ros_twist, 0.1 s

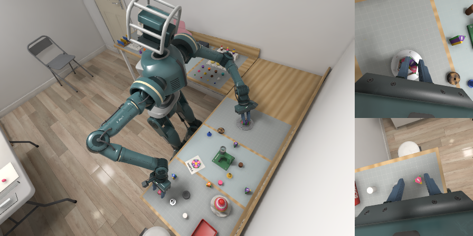R 232 -557 76, -9 -41 -91, -97 23 -1, 52. L 528 71 69, 33 -30 -89, -68 -73 -1, 23. Base. Camera 556 -643 1024, -38 47 -79, 88 46 -15

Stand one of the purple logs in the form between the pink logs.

right_twist: {linear: {x: 0.000, y: 0.000, z: 0.000}, angular: {x: 0.00, y: 0.00, z: 0.00}}
right_gripper: {position: 0.052}
left_twist: {linear: {x: -0.001, y: 0.000, z: -0.025}, angular: {x: 0.00, y: 0.00, z: 0.00}}
left_gripper: {position: 0.019}
cmd_vel: {linear: {x: 0.000, y: 0.000}, angular: {z: 0.00}}
